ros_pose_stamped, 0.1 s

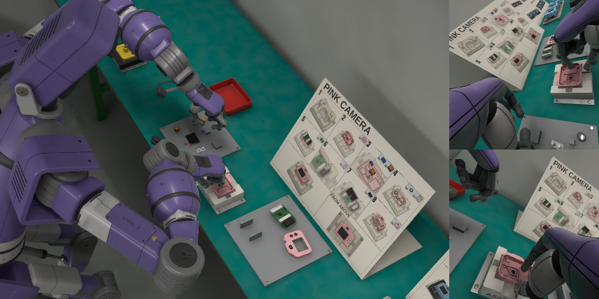R 448 -175 66, 14 3 -99, 98 -14 13, 7, tips 14 31 125, 15 65 125, 6 43 68, -10 41 60. L 514 -22 94, 0 0 -100, -67 74 0, 9, tips 18 -30 106, 18 -64 108, 6 -43 74, -10 -40 66. Base. Camera -6 -1117 1437, 30 57 -76, 89 -46 0
right_pose: {position: {x: 0.4482, y: -0.1752, z: 0.0663}, orientation: {x: 0.751, y: 0.656, z: 0.063, w: 0.032}}
right_gripper: {position: 0.0074}
right_thumb: {thumb_x: 0.0143, thumb_y: 0.0314, thumb_z: 0.1247}
right_index: {index_x: 0.0150, index_y: 0.0646, index_z: 0.1252}
right_middle: {middle_x: 0.0065, middle_y: 0.0431, middle_z: 0.0680}
right_ring: {ring_x: -0.0099, ring_y: 0.0411, ring_z: 0.0601}
left_pose: {position: {x: 0.5145, y: -0.0221, z: 0.0942}, orientation: {x: 0.362, y: -0.932, z: -0.001, w: 0.001}}
left_gripper: {position: 0.0094}
left_thumb: {thumb_x: 0.0175, thumb_y: -0.0295, thumb_z: 0.1062}
left_index: {index_x: 0.0178, index_y: -0.0645, index_z: 0.1080}
left_middle: {middle_x: 0.0064, middle_y: -0.0435, middle_z: 0.0743}
left_ring: {ring_x: -0.0098, ring_y: -0.0403, ring_z: 0.0661}
base: {forward: 0.0000, left: 0.0000, turn_left: 0.000}

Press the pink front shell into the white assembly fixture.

right_pose: {position: {x: 0.4492, y: -0.1840, z: 0.0806}, orientation: {x: 0.751, y: 0.656, z: 0.062, w: 0.031}}
right_gripper: {position: 0.0087}
right_thumb: {thumb_x: 0.0153, thumb_y: 0.0303, thumb_z: 0.1247}
right_index: {index_x: 0.0151, index_y: 0.0639, index_z: 0.1258}
right_middle: {middle_x: 0.0064, middle_y: 0.0434, middle_z: 0.0725}
right_ring: {ring_x: -0.0099, ring_y: 0.0404, ring_z: 0.0643}
left_thumb: {thumb_x: 0.0174, thumb_y: -0.0291, thumb_z: 0.1057}
left_index: {index_x: 0.0178, index_y: -0.0646, index_z: 0.1081}
left_middle: {middle_x: 0.0064, middle_y: -0.0434, middle_z: 0.0739}
left_ring: {ring_x: -0.0100, ring_y: -0.0403, ring_z: 0.0659}
base: {forward: -0.0002, left: 0.0002, turn_left: 0.000}
